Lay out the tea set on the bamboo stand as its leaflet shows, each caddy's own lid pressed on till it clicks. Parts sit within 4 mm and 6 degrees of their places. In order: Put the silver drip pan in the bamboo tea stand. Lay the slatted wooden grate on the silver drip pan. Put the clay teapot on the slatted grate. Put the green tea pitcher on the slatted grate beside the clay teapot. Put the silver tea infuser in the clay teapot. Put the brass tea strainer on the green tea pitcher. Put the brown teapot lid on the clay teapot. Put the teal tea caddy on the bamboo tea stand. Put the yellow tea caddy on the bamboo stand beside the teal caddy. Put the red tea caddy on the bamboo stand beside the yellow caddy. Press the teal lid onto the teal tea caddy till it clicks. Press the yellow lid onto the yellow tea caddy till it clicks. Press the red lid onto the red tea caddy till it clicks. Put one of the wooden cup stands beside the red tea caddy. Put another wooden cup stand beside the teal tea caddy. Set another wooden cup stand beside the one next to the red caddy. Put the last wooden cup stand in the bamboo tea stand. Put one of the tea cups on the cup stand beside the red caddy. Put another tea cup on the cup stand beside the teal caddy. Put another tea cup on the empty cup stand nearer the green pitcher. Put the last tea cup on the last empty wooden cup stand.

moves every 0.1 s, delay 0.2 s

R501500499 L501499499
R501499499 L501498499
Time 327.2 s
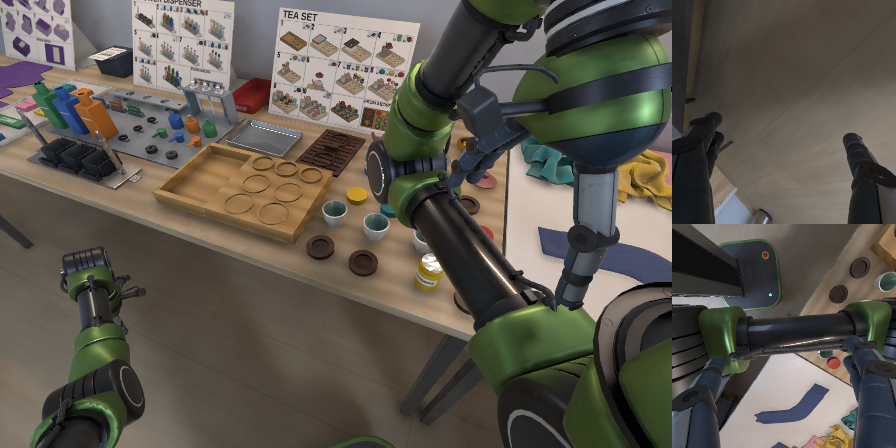C548 R540552296500600500472500596126t500425646i512574647m488574647e527575345 L348702353472588539521545413126t500575645i512426647m488426647e408635276 E484547

R501496499e500499500 L501496499e499495501
R501492499e500495500 L500492500e499491502
R501488499e500490500 L500487500e499486502
R501484499e500486500 L500483500e499482502
R501480499e500482500 L500479499e499478501
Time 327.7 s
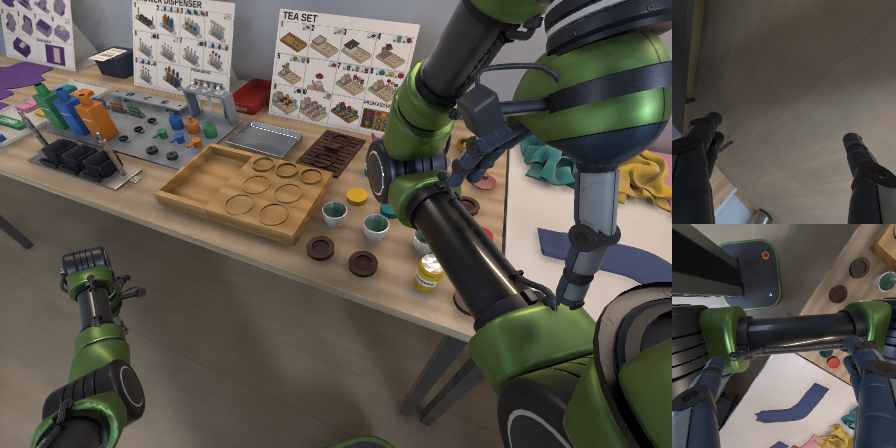C548 R540552296500600500472500596126t500425646i512574647m488574647e527575345 L348702353472588539521545413126t500575645i512426647m488426647e408635275 E484547

R501476499e500478500 L501475499e499475501
R501472499e499474500 L501471499e500473501
R500468499e499470500 L501467499e500472501
R500467499e499469500 L500466499e500471501
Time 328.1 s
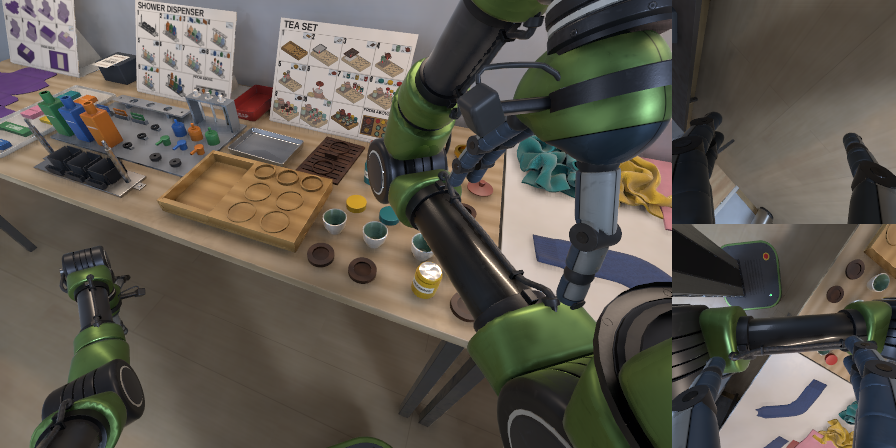C548 R540552296500600500472500596126t500425646i512574647m488574647e527576345 L348701353472588539521545413126t500575645i512426647m488426647e408636276 E484547

R500468499e500470500 L500467499e499471501
R501471499e500473500 L500470499e499471501
R501472499e500474500 L501471499e499471501
R501473499e500474500 L501472499e499471502
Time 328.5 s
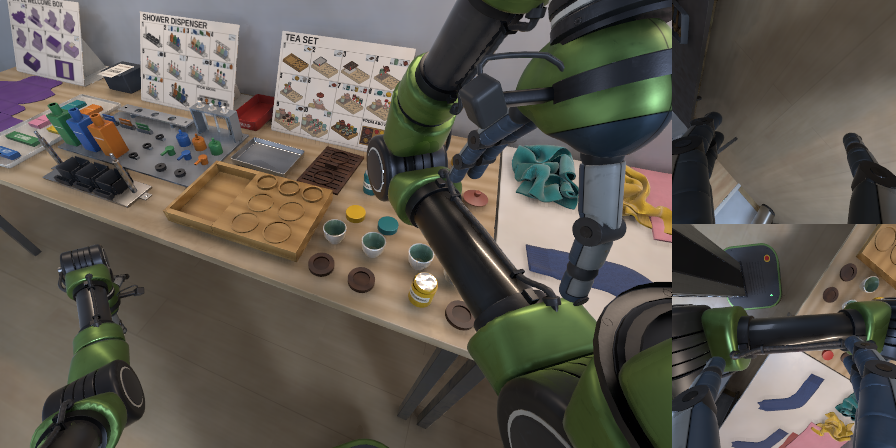C548 R540550296500600500472500596126t500425646i512574647m488574647e526574345 L348700353472588539521545413126t500575645i512426647m488426647e409637275 E484547

R501472499e500474500 L501471500e499471502
R501473498e500475500 L501472499e499471502
R501472498e500474500 L501471499e499471502
R501473499e500475500 L500472499e499470501
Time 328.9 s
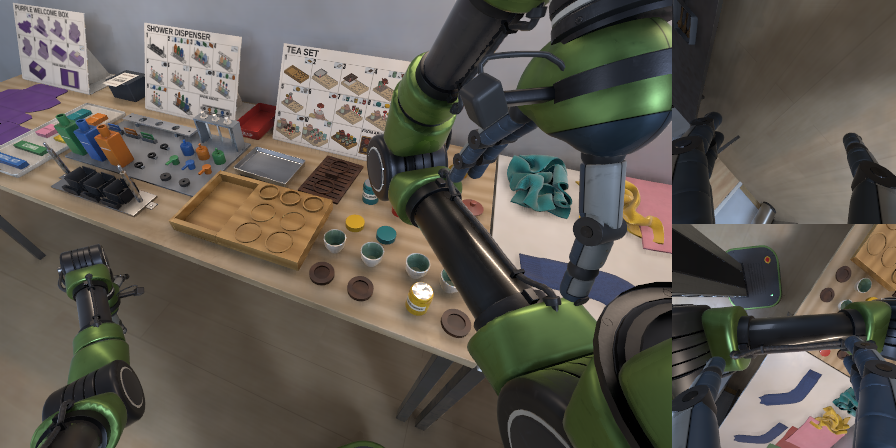C548 R540550296500600500472500596126t500425646i512574647m488574647e527574345 L348700353472588539521545413126t500575645i512426647m488426647e409637275 E484547

R501471499e500474500 L500471499e499470502
R501472499e500474500 L500471499e499470502
R501472499e500474500 L501471500e499470502
R501473499e500475500 L501472499e499470502
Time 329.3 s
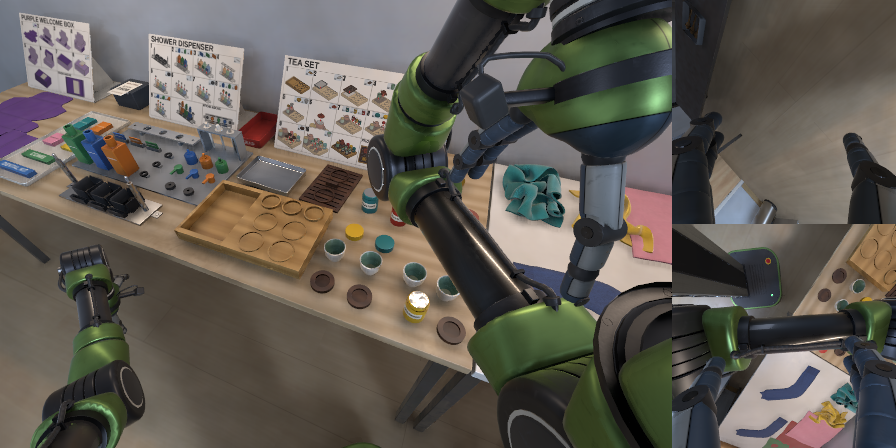C548 R540550296500600500472500596126t500425646i512574647m488574647e527574345 L348700353472588539521545413126t500575645i512426647m488426647e409637275 E484547

R501472499e500474500 L501471499e499470502
R501471499e500474500 L501471499e499470502
R501472499e500474500 L501471499e499470502
R501470499e500473500 L501470499e499470502
